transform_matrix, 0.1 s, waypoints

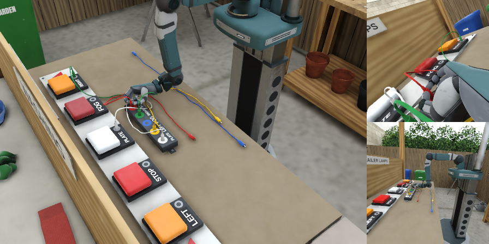R 609 -46 55, 83 48 -28, 49 -87 -2, 0, tips 18 35 106, 18 56 108, 7 45 63. Base. Camera 1110 1033 1005, -43 -60 -67, -81 59 0
matrix: 0.249 0.492 0.834 0.609 0.123 -0.871 0.476 -0.046 0.961 -0.016 -0.278 0.055; gripper: 0.000; thumb: 0.018 0.035 0.106; index: 0.018 0.056 0.108; middle: 0.007 0.045 0.063
base: 0.000 0.000 0.000

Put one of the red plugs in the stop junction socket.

matrix: 0.248 0.485 0.838 0.609 0.123 -0.874 0.470 -0.046 0.961 -0.013 -0.277 0.053; thumb: 0.020 0.054 0.094; index: 0.024 0.035 0.091
base: 0.000 0.000 0.001
